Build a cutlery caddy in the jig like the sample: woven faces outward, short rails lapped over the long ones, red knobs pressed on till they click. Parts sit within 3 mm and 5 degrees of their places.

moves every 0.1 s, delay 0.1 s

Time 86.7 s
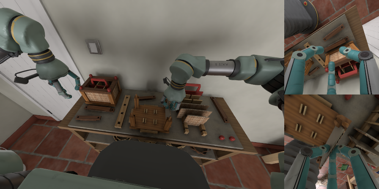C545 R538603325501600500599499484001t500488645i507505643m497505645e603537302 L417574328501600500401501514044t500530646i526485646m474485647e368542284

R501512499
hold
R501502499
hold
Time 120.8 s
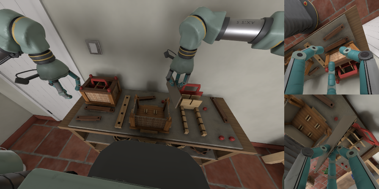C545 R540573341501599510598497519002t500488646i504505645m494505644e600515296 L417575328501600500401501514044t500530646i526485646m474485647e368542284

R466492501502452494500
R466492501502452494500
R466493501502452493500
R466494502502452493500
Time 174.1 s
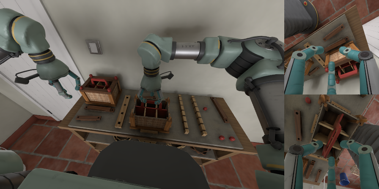C545 R512587329506600498476499403049t500467646i528516646m472516647e576528311 L417574328501600500401501514044t500530646i526485646m474485647e368542284

R561499508501520501500
R567505509501522501500
R568507509501523500500
R568507509501523500500
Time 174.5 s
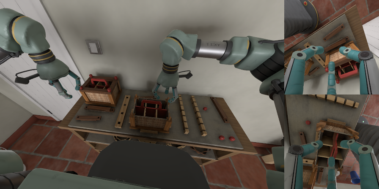C545 R532587332504600498455500411050t500467646i528516646m471516647e592528306 L417574328501600500401501514044t500530646i526485646m474485647e368542284

R567507509501522500500
R567508509502522500500
R567508509502522500500
R568508509501523500500
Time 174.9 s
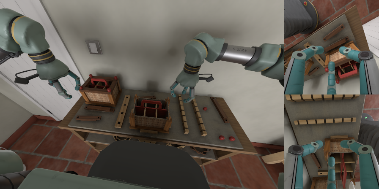C545 R555590336503600499433501426050t500467646i528516646m471516647e608531297 L417574328501600500401501514044t500530646i526485646m474485647e368542284

R568508509501523500500
R568507509501523501500
R568508509501522501500
R568508509501522500500
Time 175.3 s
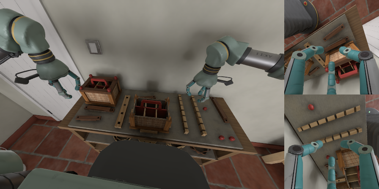C545 R577593339502600499416501446050t500467646i528516646m471516647e620534287 L417574328501600500401501514044t500530646i526485646m474485647e368542284

R567508509501522500500
R567508509501522500500
R567510509501522500500
R566513509501522500500
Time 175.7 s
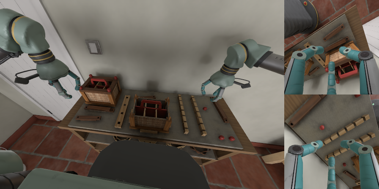C545 R600596343501600499405501470050t500467646i528516646m471516647e627538279 L417574328501600500401501514044t500530646i526485646m474485647e368542284

R564519509501522500500
R560526508501521500500
R553536507501518500500
R545544506501515500500
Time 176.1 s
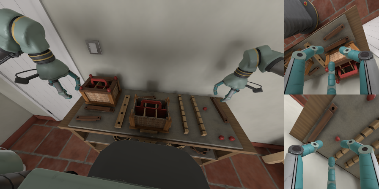C545 R622603346500600499400500495050t500467646i528516646m471516647e630542276 L417574328501600500401501514044t500530646i526485646m474485647e367542284

R531547504501510500500 L500499499
R519545502501506500500
R508535500
R502524499500501500500
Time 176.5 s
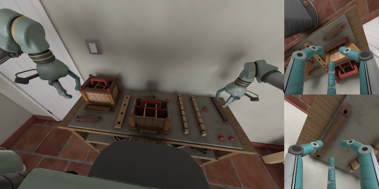C545 R632619348500600500400500507050t500467646i528516646m471516647e630551277 L417574328501600500401501514044t500530646i526485646m474485647e367542284

R500512499
hold
R499500499
hold
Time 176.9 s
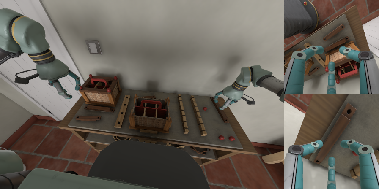C545 R633624348499600500400500508050t500467646i529516646m471516647e629554278 L417574328501600500401501514044t500530646i526485646m474485647e367542284

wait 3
R499498499
hold
hold
R499503498
R499509498
R499517498
R500521499
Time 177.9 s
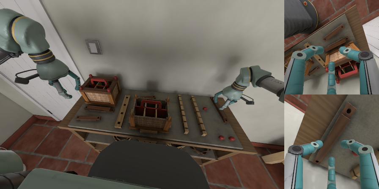C545 R632625348500600500400500507050t500467646i529516646m471516647e629555278 L417574328501600500401501514044t500530646i526485646m474485647e368542284

R500519499
R500514499
R500507499
hold
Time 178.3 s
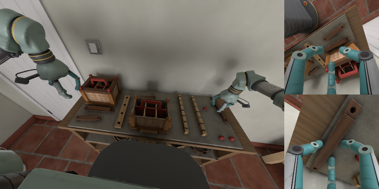C545 R632632348500600499400500508050t500467646i529516646m471516647e628559279 L417574328501600500401501514044t500530646i526485646m474485647e367542284

hold
hold
Rt500504500i497498500m504498500
Ri496498500
Rt500504500m504498500
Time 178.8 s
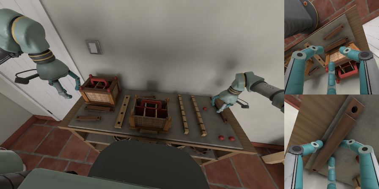C545 R632633348500600500400500507049t500468646i528516646m472516647e628559279 L417574328501600500401501514044t500530646i526485646m474485647e368542284

Rt500504500i496498500m504497500
Rt500504500i496498500m504497500
Rt500504500i496498500m504497500
Rt500499500i496498500m505498500
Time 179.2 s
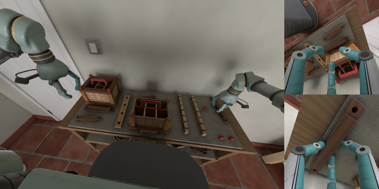C545 R632633348500600500400500507038t500473646i524514646m477513647e628559279 L417574328501600500401501514044t500530646i526485646m474485647e367542284

Rt500499500i496497500m500500499
Ri496497500m499500500
Ri496497500
Ri496497500
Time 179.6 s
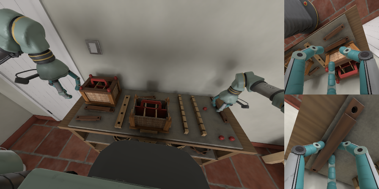C545 R632633348500600500400500507035t500472647i520512647m478513647e628559279 L417574328501600500401501514044t500530646i526485646m474485647e368542284

Ri495497500
Ri495496500
Rt500503499i497497498m503498499
Rt500507498i494495496m508496497
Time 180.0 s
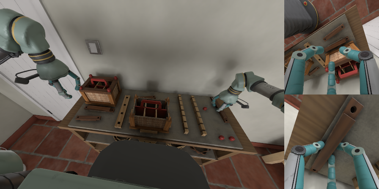C545 R632633348500600500400500508033t500471647i516511648m477513647e628559279 L417574328501600500401501514044t500530646i526485646m474485647e368542284

Rt500511496i491493494m512494495
Rm510494496
Rt500511496i493492495m505495497
Ri494491496m501495499
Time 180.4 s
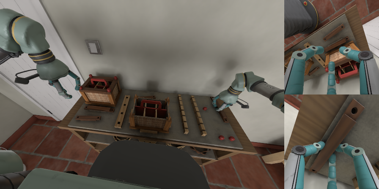C545 R632633348500600500400500508025t500473646i512510645m486510644e628559279 L417574328501600500401501514044t500530646i526485646m474485647e367542284

Rt500510497i496491497
hold
hold
R500492499i497490497m500495499
R499483499
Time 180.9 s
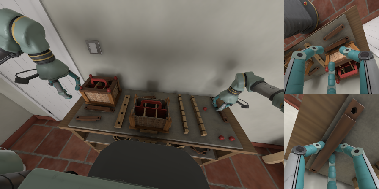C545 R632633348500600500400500507025t500473647i512510645m485510644e628559279 L417574328501600500401501514044t500530646i526485646m474485647e368542284

R496468498501499500500
R489457498501496500500
R475451497500491499500t500511496i498490497m499495499
R458453497500485499500
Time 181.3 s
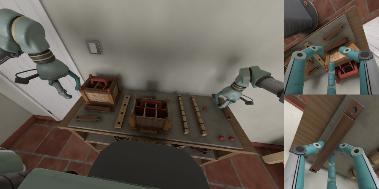C545 R630623348500600501400500505025t500472647i512509645m485509644e629555277 L417574328501600500401501514044t500530646i526485646m474485647e367542284

R443461496500479500500
R433469496501475500500
R427476496501473500500
R424479496501472500500m498495500
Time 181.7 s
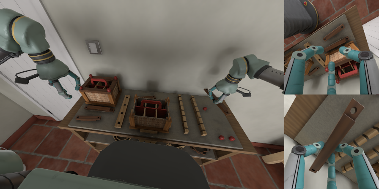C545 R612610347500600501402501481025t500472647i512509645m485509644e629547277 L417574328501600500401501514044t500530646i526485646m474485647e368542284

R423481495500472500500
R423480495500472500500
R423481495500472500500
R424481495501472500500
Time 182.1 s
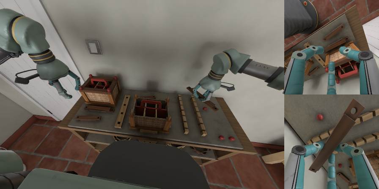C545 R585604346501600502413501450025t500472647i512509645m484509645e624543284 L417574328501600500401501514044t500530646i526485646m474485647e368542284

R424481495501472500500
R424480495501472499500
R424480495501472499500
R424480495501472499500
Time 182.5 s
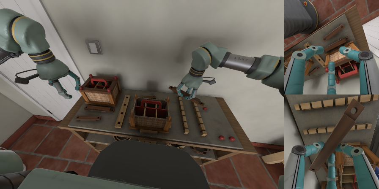C545 R559598345501600503435503424025t500472647i512509645m484509645e613539294 L417574328501600500401501514044t500530646i526485646m474485647e368542284

R424481495500472500500
R425482495500472500500
R430483495501474500500
R436487495501476499500
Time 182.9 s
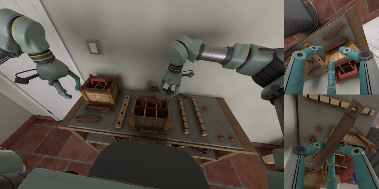C545 R533591344501600503463503407025t500472647i512509645m484509645e596533305 L417574328501600500401501514044t500530646i526485646m474485647e368542284

R448495496501481499500t500512495i499491497
R461504497501485500500
R477511497
R490513498500496501500
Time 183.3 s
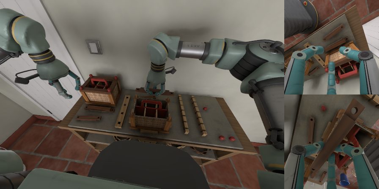C545 R516591343501600505485505401025t500472647i512509645m484509645e581530310 L417574328501600500401501514044t500530646i526485646m474485647e368542284

R498509498500499500500
hold
hold
hold
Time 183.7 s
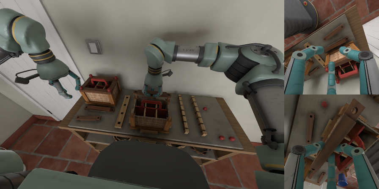C545 R514594342501600505487505401025t500472647i512509645m484509645e578533312 L417574328501600500401501514044t500530646i526485646m474485647e368542284

hold
hold
R502499499
R503499499
hold
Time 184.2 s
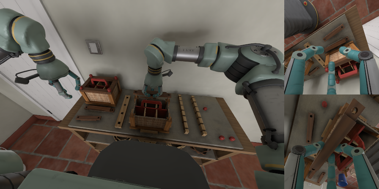C545 R514594342501600505487505401025t500472647i512509645m484509645e579533312 L417574328501600500401501514044t500530646i526485646m474485647e368542284

hold
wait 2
R502499499500499502500
R503500499499498503500
R503502499499498503500
